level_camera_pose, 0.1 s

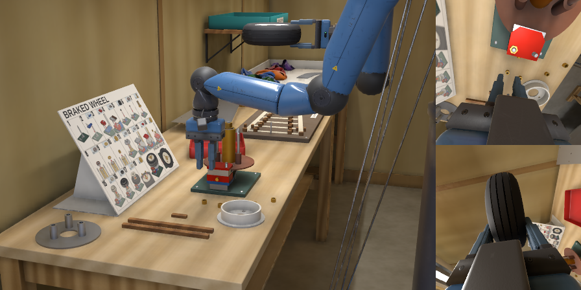R 263 154 1937, -99 0 16, 0 100 0, 68. L -34 452 1391, 0 100 0, 97 0 -26, 23. Camera 556, 0 28 96, 100 1 0
R566538734401500516500600500068 L492613598500600500597500474023

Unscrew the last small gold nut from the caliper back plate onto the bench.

R566538734401498516498600501058 L492610601500600500578500438023
